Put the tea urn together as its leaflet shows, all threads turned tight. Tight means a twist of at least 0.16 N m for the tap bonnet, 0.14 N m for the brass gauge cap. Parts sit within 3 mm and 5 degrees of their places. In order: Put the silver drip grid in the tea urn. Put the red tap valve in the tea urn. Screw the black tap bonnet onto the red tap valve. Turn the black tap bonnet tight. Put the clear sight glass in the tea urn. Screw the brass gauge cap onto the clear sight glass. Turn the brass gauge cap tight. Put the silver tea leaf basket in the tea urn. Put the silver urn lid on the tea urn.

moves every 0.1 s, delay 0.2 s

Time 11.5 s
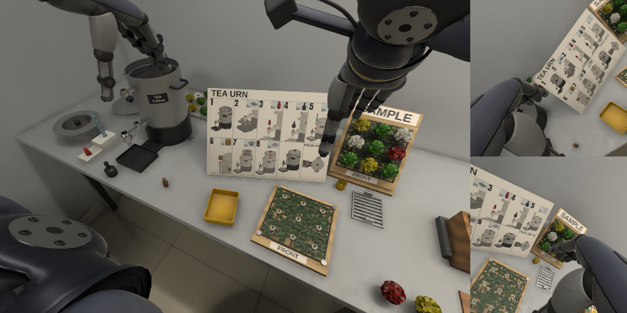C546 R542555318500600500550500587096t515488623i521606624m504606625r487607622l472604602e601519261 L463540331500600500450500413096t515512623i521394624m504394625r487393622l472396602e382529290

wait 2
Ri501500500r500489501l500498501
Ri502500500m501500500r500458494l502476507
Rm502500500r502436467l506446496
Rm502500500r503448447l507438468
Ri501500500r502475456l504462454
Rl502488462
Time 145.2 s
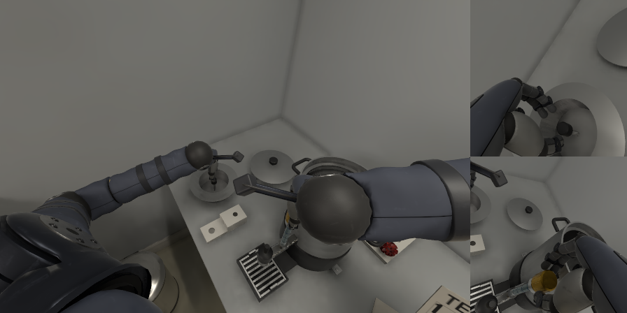C546 R532601304500600499523501597031t515524624i524570626m506569625r490540566l479540560e602528265 L482646370500600500501500400033t515477625i524429626m506429625r490460566l479461559e410606308

R500500500500486500500
hold
hold
hold
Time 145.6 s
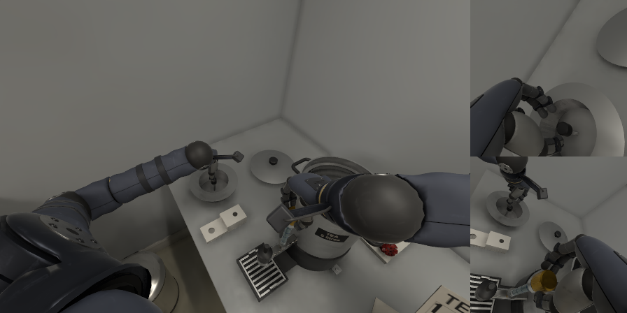C546 R532600304500600500481500598031t515524624i524570626m506569625r490540566l479540560e611530257 L482646370500600500501500400033t515477625i524429626m506429625r490460566l479461559e410606308

R501500500500502501500t500504500i500495500m500496500
R501500500500504501500t500505500m500495500
R500500500500504500500i500494500
R499500500500505500500t499499500i500494500m500495500
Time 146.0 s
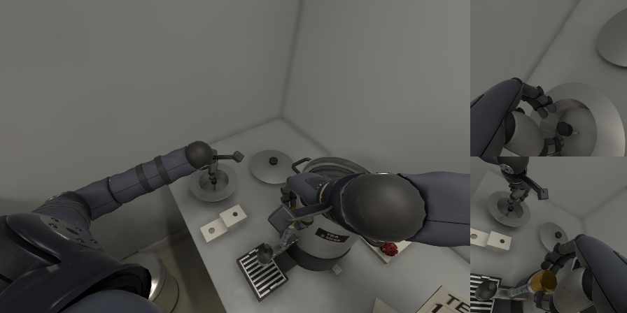C546 R532600304500600500482500598030t516524624i524569626m506569625r490540566l479540560e612530257 L482646370500600500501500400033t515477625i524429626m506429625r490460566l479461559e410606308

R500500500500512500500t500505499i500497499m500498499
R500501500499521500500t501511497i499496498m500496498r500500497l500500498
R500501499499533499500t502517496i499495498m500495497
R500500500500543499500i499494498l500500497e463490528
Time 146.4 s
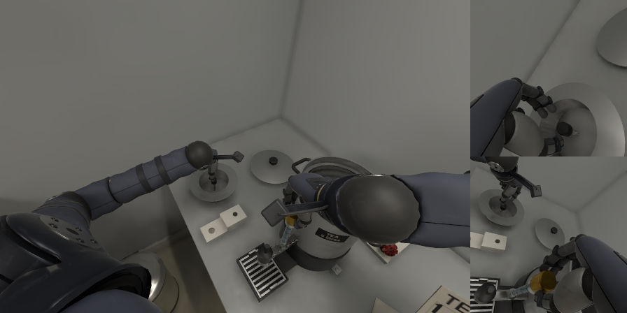C546 R532600304499600500494500600025t515525625i524564626m506565626r490540566l479540560e610530259 L482646370500600500501500400033t515477625i524429626m506429625r490460566l479461559e410606308

R500500500500546499500i499493498m500493497r500500497
R500500500500547500500m500493498l501500498
R500500501500547500500r500500497l501501498
R500500500499547500500e470514520
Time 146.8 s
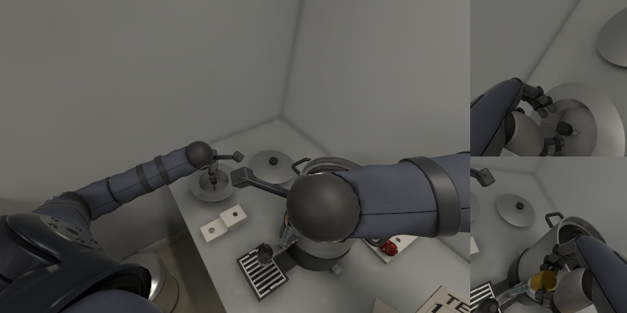C546 R532601304500600500543500590023t515528624i524565625m506565625r490540563l479540557e596528270 L482646370500600500501500400033t515477625i524429626m506429625r490460566l479461559e410606308

R500500500499547500500t503514496r500500497l500500498
R500500500499547500500
R500500500500547499500r500501497l500500498
R500500500500547499500
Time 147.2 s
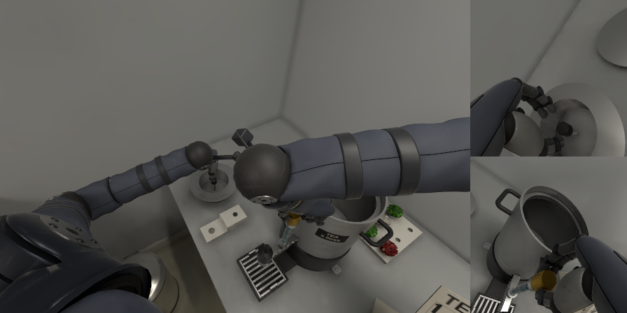C546 R532601304499600500595501530023t515528624i524565625m506565625r491540560l479540554e583533278 L482646370500600500501500400033t515477625i524429626m506429625r490460566l479461559e410606308

R500500500500547500500
R500500500500547500500t503514496r499501499l500501499
R500500500500547500500
R500500500500547500500
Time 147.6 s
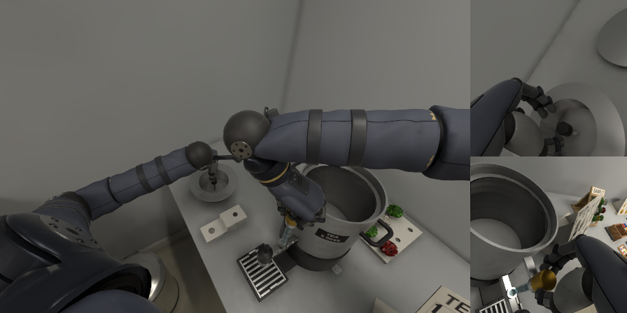C546 R532601304500600500591500459023t515528624i524565625m506565625r491541557l479540552e577538282 L482646370500600500501500400033t515477625i524429626m506429625r490460566l479461559e410606308

R501500500500546500500i498492498r500501499l500501499
R501500500500545500500
R501500500500537500500
R500500499500526500500
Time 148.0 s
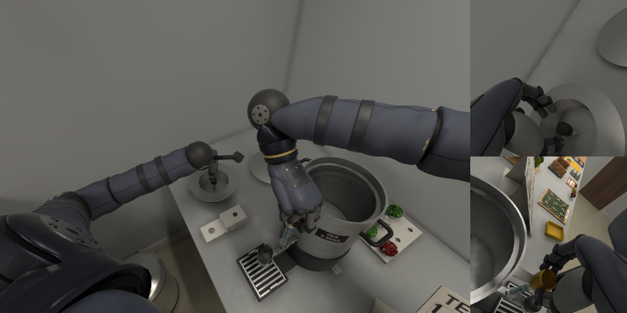C546 R532601304500600499541499409023t516528624i524565625m506565625r490542556l478541552e580542282 L482646370500600500501500400033t515477625i524429626m506429625r490460566l479461559e410606308

R500500499501514500500
hold
hold
R500500500500498501500t501511498i499494499m500495498
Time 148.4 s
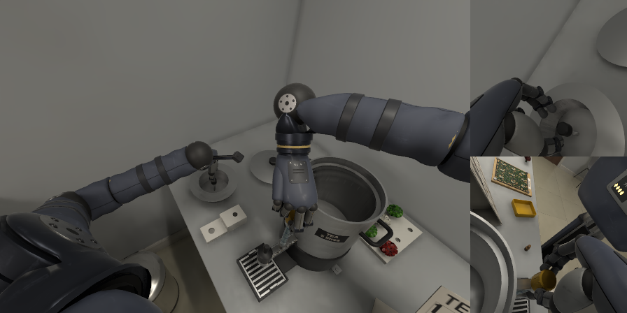C546 R532601304500600500500500400023t516527624i523565625m506565625r490542556l478542551e586543279 L482646370500600500501500400033t515477625i524429626m506429625r490460566l479461559e410606308

R500500500500495501500t500504499i500498499m500498499
R500500500500488500500t500499500i500501500m500501500
R500500500500478499500t500498500i500502500m500502500
R500500500500466500500t500497500i500503500m500503500
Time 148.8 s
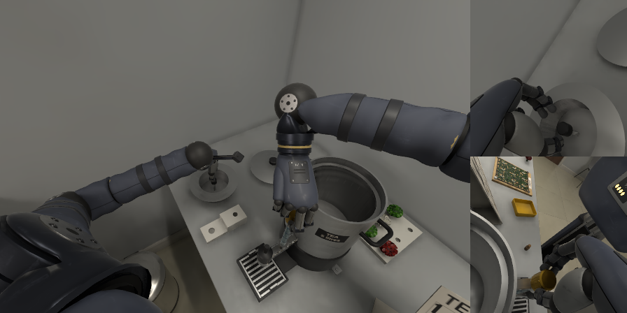C546 R532601304499600500504500400023t516527624i523566626m506565625r490542556l478542551e586543280 L482646370500600500501500400033t515477625i524429626m506429625r490460566l479461559e410606308

R500500500500457500500
R500500500501453500500
R500500499501453500500t499500500i500501500m500502500r500498503l500500502e489486501
R500499499500453500500r500497503l500500503
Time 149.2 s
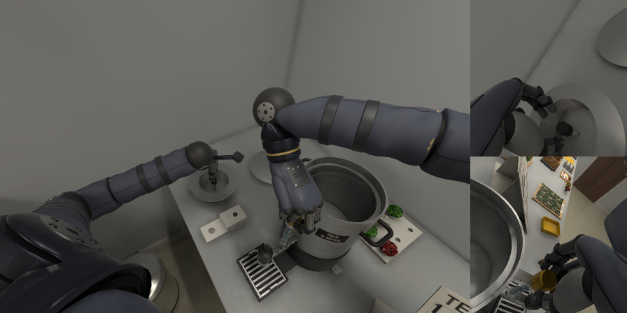C546 R532601304499600499550500414029t516524624i524569625m506568625r490542556l478542551e580542282 L482646370500600500501500400033t515477625i524429626m506429625r490460566l479461559e410606308

R500499500500453500500r500499505l500499504
R500500500500453500500r500500504l501497506
R501500500500453500500r500500503l501497504
R500500499500453500500r500501504
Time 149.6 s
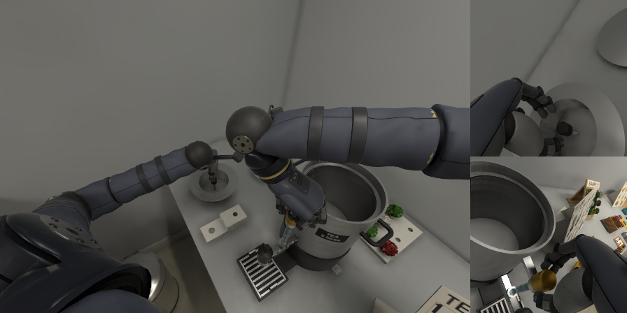C546 R532601304499600500595501469031t516524624i524569625m506570625r490540559l478542554e578537281 L482646370500600500501500400033t515477625i524429626m506429625r490460566l479461559e410606308

R500500499501453500500l500500502
R500499500501453500500r500500502e522481484
R500500499500453500500r500500502
R500500499500452500500r500499501
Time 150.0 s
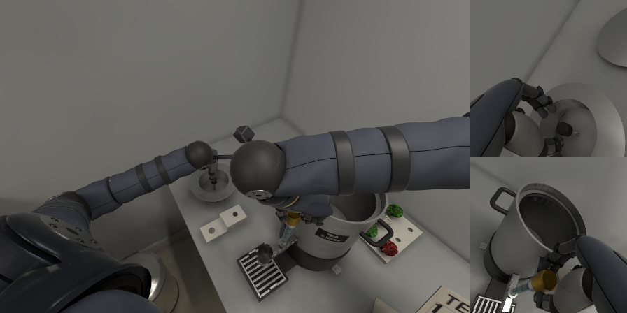C546 R532601304499600500591501541031t515524624i524569625m506570625r490541564l479539558e584532278 L482646370500600500501500400033t515477625i524429626m506429625r490460566l479461559e410606308

R501500500500452500500
R501500500500453501500r500500501
R501500499500455501500e539504469
R501500499500463501500
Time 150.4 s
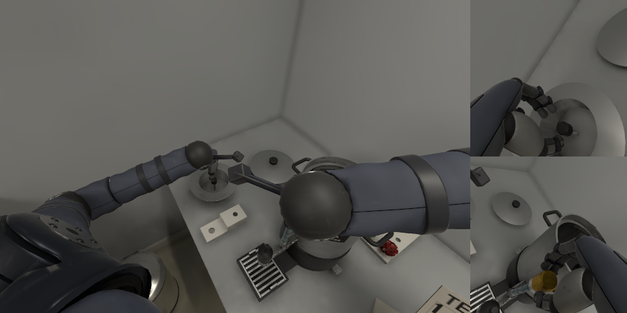C546 R532601304500600500540500592031t515524624i524569625m506570625r490540566l478539559e598528268 L482646370500600500501500400033t515477625i524429626m506429625r490460566l479461559e410606308

R500499500500474501500
R500500501500486501500
hold
hold
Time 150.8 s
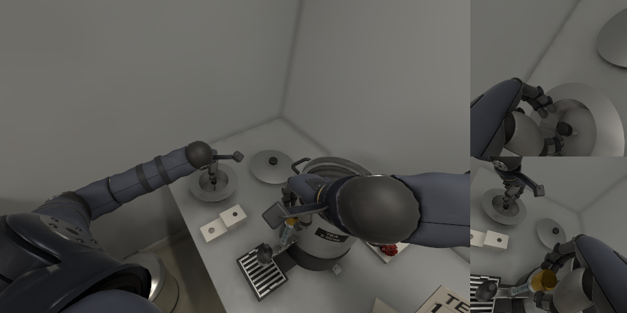C546 R532601304500600500484500599031t515524624i524569625m506570625r490541566l478539559e611530258 L482646370500600500501500400033t515477625i524429626m506429625r490460566l479461559e410606308

R500500500500501500500
hold
Rt500504500i500496500m500496500
R500500500500502500500t500505500i500495500m500495500
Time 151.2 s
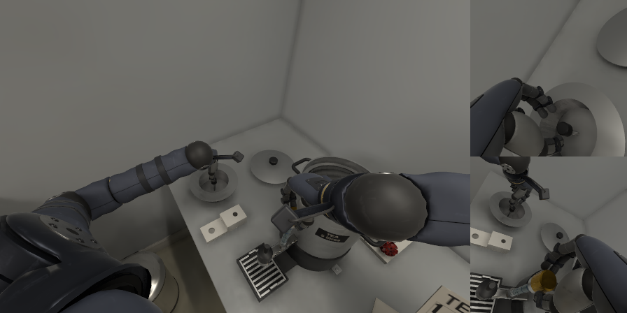C546 R532601304500600500480500598031t515524624i524569625m506570625r490541566l478539559e612531256 L482646370500600500501500400033t515477625i524429626m506429625r490460566l479461559e410606308

R500500500500503500500i500495500m500495500
R500500500500503500500t499499500i500499500m500495500
R500500500500505500500t500505499i500498499m500498499
R500500500500512500500t501511497i499496498m500497498r500500497l501500498
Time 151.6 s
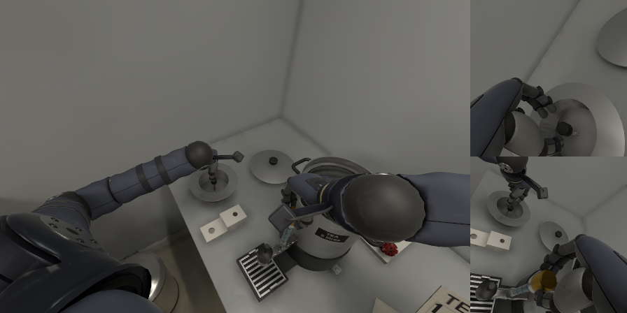C546 R532601304500600500483500599026t515526625i524566626m506566626r490541566l478539559e612530257 L482646370500600500501500400033t515477625i524429626m506429625r490460566l479461559e410606308

R500500499500521500500t501515496i499494498m500496497
R499500500500533500500t502511497i499496499m500496498l501500497
R499500501500543499500i499495499r500500497e463492529
R500500501499547499500t502510498i499494499m500495499l501500498
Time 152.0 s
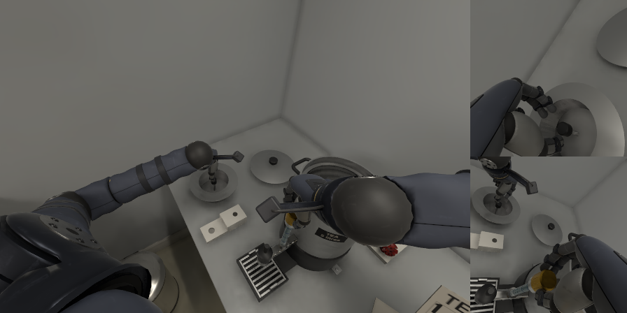C546 R532601304499600500502500600024t515527624i524566625m506566625r490541564l479539558e608530261 L482646370500600500501500400033t515477625i524429626m506429625r490460566l479461559e410606308

R500499500500548499500t503512497m500494498r500500497l500500498
R500500500500547500500t503514497i499494499r500500497l500500498
R500500500500547500500i499493498l500500498e470513520
R500500500499548499500m499494498r500500497l500501498
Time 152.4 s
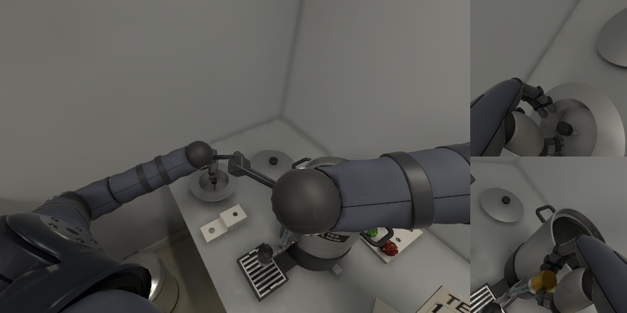C546 R532601304499600500565500576023t514527624i524565625m507566625r491540561l479539555e592528272 L482646370500600500501500400033t515477625i524429626m506429625r490460566l479461559e410606308

R500500500499548500500l500501498
R500500500499547500500
R500500500499547500500t503514496r499501499l500501498
R500500500500547500500
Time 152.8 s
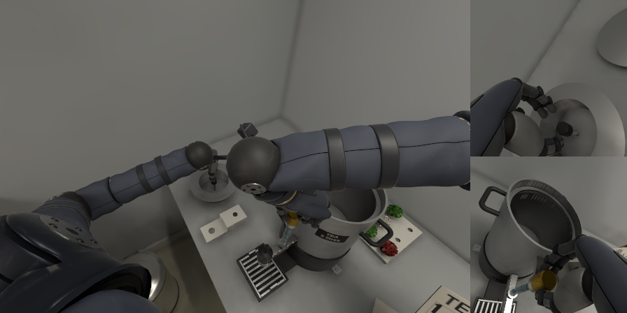C546 R532601304499600500599500513023t515527624i524565625m506565625r491540558l479540553e581534280 L482646370500600500501500400033t515477625i524429626m506429625r490460566l479461559e410606308

R500500500500547500500e497506502
R500500500500547500500r500501499
R500500500500547500500e509511499
R501500500500547500500
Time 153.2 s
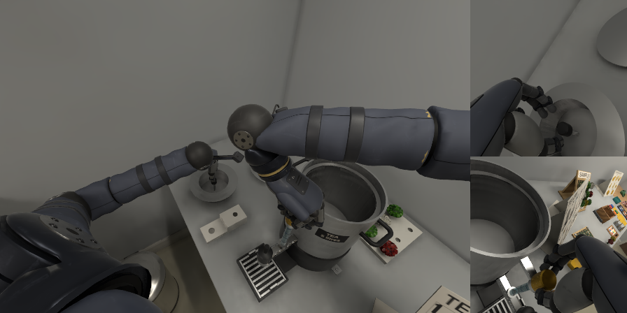C546 R532601304500600500582500443023t515528624i524565625m506565625r490541557l478541551e577539282 L482646370500600500501500400033t515477625i524429626m506429625r490460566l479461559e410606308

R501500500500545500500r500502499l500501500
R500500499500536500500
R500500499500526500500
R500499499500514500500
